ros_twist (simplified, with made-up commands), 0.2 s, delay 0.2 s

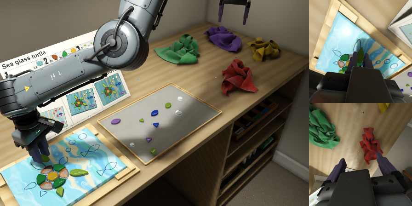R 130 -320 255, 0 0 -100, -94 -34 0, 94. L 302 581 68, 0 -1 -100, 25 -97 1, 22. Base. Camera -329 829 708, 49 -63 -61, -79 -61 -1

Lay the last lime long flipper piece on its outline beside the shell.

right_twist: {linear: {x: 0.000, y: 0.000, z: 0.000}, angular: {x: 0.00, y: 0.00, z: 0.00}}
right_gripper: {position: 0.094}
left_twist: {linear: {x: 0.000, y: 0.005, z: 0.000}, angular: {x: 0.00, y: 0.00, z: 0.00}}
left_gripper: {position: 0.009}
cmd_vel: {linear: {x: 0.000, y: 0.000}, angular: {z: 0.00}}
